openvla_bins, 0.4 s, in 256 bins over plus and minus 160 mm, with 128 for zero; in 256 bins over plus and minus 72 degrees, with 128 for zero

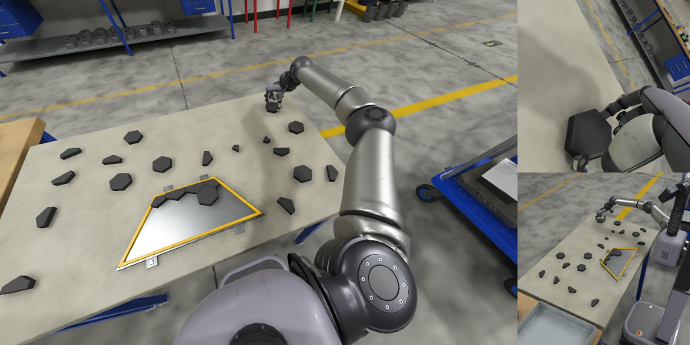R 57 -276 710, 0 53 85, -65 -64 40, 33, tips 13 7 105, 13 69 105, 5 36 57, -8 34 51. Base. Head -21 58. Camera 472, 0 -53 -85

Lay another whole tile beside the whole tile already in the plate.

123 125 107 128 127 125 59 128 128 128 128 128 128 128 128 126 128 128 126 128 128 128 128 128
